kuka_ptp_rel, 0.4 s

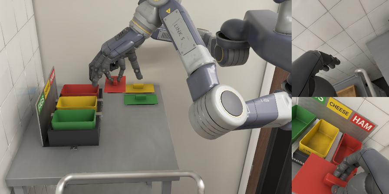R joints 85 81 -76 97 77 -67 23, 490 -412 158, 3 15 -99, 99 -17 0, 11, tips 15 34 124, 23 60 125, 6 61 125, -10 42 56, -22 42 51. L joints 14 107 -53 75 63 -110 51, 535 49 389, 0 0 -100, -100 0 0, 96, tips 15 12 123, 21 -106 124, 4 -106 125, -13 -107 122, -28 -104 102. Torso joints 573. Base. Camera 623 802 754, -19 -85 -49, -98 20 2

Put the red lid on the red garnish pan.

R: PTP_REL {A1 -5.70, A2 3.59, A3 -1.53, A4 -1.58, A5 -10.27, A6 -2.48, A7 22.41}
R: GRIP(0.0)
L: PTP_REL {A1 0.06, A2 -0.17, A3 -0.06, A4 0.23, A5 -0.04, A6 0.05, A7 0.13}
SET_torso({t1 1.3})
